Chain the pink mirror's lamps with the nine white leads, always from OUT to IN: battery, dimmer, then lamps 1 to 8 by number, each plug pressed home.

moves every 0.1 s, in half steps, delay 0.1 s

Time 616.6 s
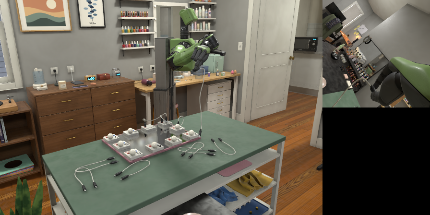C517 R539543543456579457481445419000t513537624i516559625m507544565r490542558e519546636

R555498494485488479500
R547500497488488482500
R540500498489490486500
R533500499490492488500
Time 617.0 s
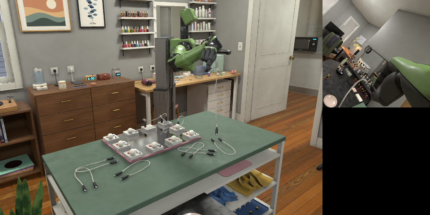C517 R551543541473578444479438424000t513537624i516559625m507544565r490542558e521549636

R523498499494494489500
R517498499496496493500
hold
R504500499499498498500
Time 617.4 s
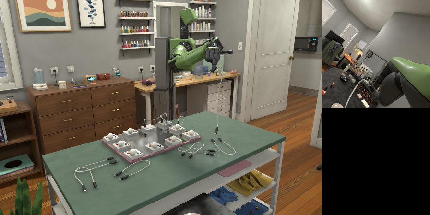C517 R557542540481577439478436426000t513537624i516559625m507544565r490542558e521550636

hold
hold
R500500503
hold
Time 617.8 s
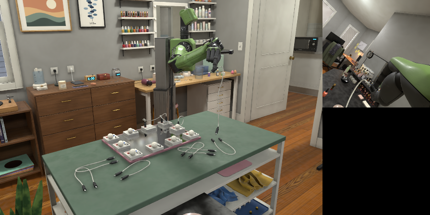C517 R557542540482577438478436426000t513537624i516559625m507544565r490542558e521550636

hold
hold
B498500504
B493500515
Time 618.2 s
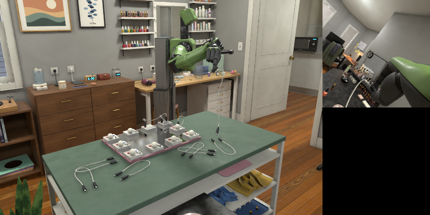C517 R557543540482577439478436426000t513537624i516559625m507544565r490542558e521550636

B485500531
R501498504 B478499547
B472498560
R501498504 B467498569
